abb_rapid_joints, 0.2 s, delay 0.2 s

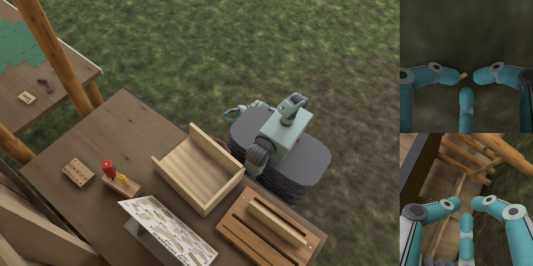R joints -5 29 -21 131 69 -37 160, 402 -48 572, 59 80 -9, -6 -7 -100, 16, tips 0 -16 147, 14 8 147, -13 8 147. L joints -6 4 64 40 10 -43 -82, 32 449 15, -11 11 -99, -85 50 15, 20, tips 0 18 132, 15 -9 132, -15 -9 132. Torso joints 15. Base. Camera -118 931 2141, 31 -42 -86, -78 -62 2
T_ROB_R: MoveAbsJ [-5.2,29.1,-20.6,131.2,69.3,-37.3,159.6], vmax, fine, tool0;
T_ROB_R: g_MoveTo 15.8;
T_ROB_R: Set_thumb [0.0,-16.1,146.6];
T_ROB_R: Set_index [14.0,7.8,146.9];
T_ROB_R: Set_middle [-13.4,8.0,146.7];
T_ROB_L: MoveAbsJ [-6.3,4.0,63.7,39.5,10.0,-43.4,-81.5], vmax, fine, tool0;
T_ROB_L: g_MoveTo 19.8;
T_ROB_L: Set_thumb [0.0,18.2,132.5];
T_ROB_L: Set_index [15.3,-9.3,132.4];
T_ROB_L: Set_middle [-15.3,-8.7,132.2];
Set_torso [14.5];
Set_base [0.0,0.0,0.0];

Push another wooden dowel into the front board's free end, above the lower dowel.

T_ROB_R: MoveAbsJ [-5.2,29.1,-20.6,131.1,69.3,-37.3,159.5], vmax, fine, tool0;
T_ROB_R: g_MoveTo 16.3;
T_ROB_R: Set_thumb [0.0,-15.7,146.8];
T_ROB_R: Set_index [14.3,8.0,147.0];
T_ROB_R: Set_middle [-13.7,8.2,146.8];
T_ROB_L: MoveAbsJ [-4.7,7.8,62.1,29.4,8.3,-36.3,-82.2], vmax, fine, tool0;
T_ROB_L: g_MoveTo 20.1;
T_ROB_L: Set_thumb [0.0,18.4,132.5];
T_ROB_L: Set_index [15.6,-8.9,132.1];
T_ROB_L: Set_middle [-15.6,-8.8,132.3];
